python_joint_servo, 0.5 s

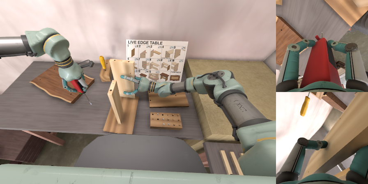R joints 74 15 -127 70 54 53 -90, 574 98 1013, 27 96 0, -96 27 0, 98, tips 0 9 128, 73 39 141, -69 39 142. L joints 110 56 -118 111 -110 89 -94, 456 308 1081, 0 0 -100, -51 -86 0, 39, tips 0 25 145, 22 -16 146, -28 -12 146. Torso joints 498. Base. Head 2 53. Camera 103 5 1525, 60 2 -80, 4 -100 0
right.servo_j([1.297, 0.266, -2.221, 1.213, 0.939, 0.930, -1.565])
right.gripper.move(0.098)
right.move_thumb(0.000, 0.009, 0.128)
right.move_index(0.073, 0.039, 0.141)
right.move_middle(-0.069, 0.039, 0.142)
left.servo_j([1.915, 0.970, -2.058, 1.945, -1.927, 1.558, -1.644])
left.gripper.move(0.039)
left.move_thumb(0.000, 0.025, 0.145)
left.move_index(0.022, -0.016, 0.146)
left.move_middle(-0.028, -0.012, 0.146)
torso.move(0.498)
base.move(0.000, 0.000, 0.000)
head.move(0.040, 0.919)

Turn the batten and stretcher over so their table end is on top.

right.servo_j([1.334, 0.302, -2.192, 1.299, 0.971, 0.856, -1.438])
right.gripper.move(0.082)
right.move_thumb(0.000, 0.022, 0.111)
right.move_index(0.069, 0.022, 0.143)
right.move_middle(-0.064, 0.021, 0.145)
left.servo_j([1.991, 1.090, -2.104, 1.875, -1.924, 1.622, -1.863])
left.gripper.move(0.025)
left.move_thumb(-0.001, -0.007, 0.125)
left.move_index(-0.018, 0.006, 0.116)
left.move_middle(0.017, 0.012, 0.111)
